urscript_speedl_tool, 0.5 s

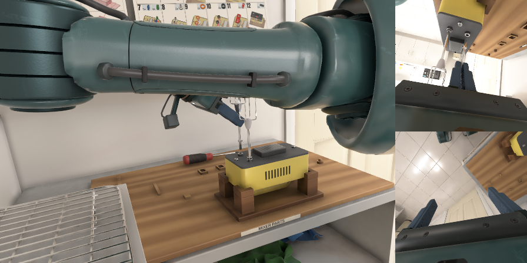R 485 -23 615, 0 100 0, -99 0 16, 110. L 76 129 577, 72 64 26, -35 0 94, 4. Base. Camera 1213, -2 25 97, 100 9 0

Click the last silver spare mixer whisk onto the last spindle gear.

speedl(in_tool([0.000, 0.000, 0.000, 0.00, 0.00, 0.00]), a=5) # right
rq_move(0) # right
speedl(in_tool([0.013, 0.000, 0.011, 0.00, 0.00, 0.00]), a=5) # left
rq_move(255) # left
set_base([0.000, 0.000, 0.000])
